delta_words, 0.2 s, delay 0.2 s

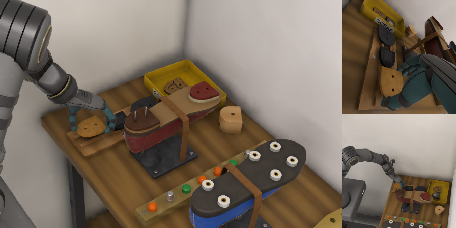R -118 868 894, 0 100 0, 100 0 10, 58, tips 13 4 104, 18 75 105, 3 74 105. Base. Camera 914, 4 68 74, 100 -6 0

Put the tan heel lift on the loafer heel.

R right 15 up 105 near 6 tipaway 0 close 15t501512500i499491500m500496500 B500500500
